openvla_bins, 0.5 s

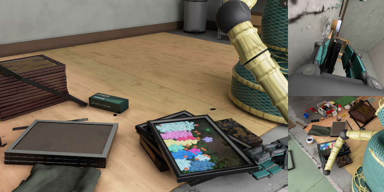R 323 195 851, -93 22 -31, -8 -91 -40, 48. Camera 593, 0 -93 -38

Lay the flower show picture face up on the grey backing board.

106 132 119 122 123 141 109
